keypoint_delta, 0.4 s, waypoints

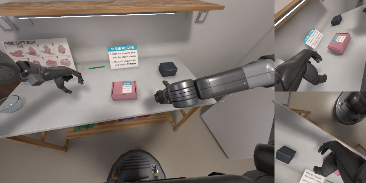R 140 359 325, -4 27 96, 1 96 -27, 50, tips 15 14 124, 24 79 126, 6 79 126, -10 40 66, -22 39 60. L -304 331 309, 4 100 8, -44 9 -89, 50, tips 15 -14 124, 23 -79 125, 7 -79 125, -10 -40 66, -21 -39 60. Base. Head -4 45. Camera 1333, 0 77 64, 100 -1 0

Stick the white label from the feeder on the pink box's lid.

done
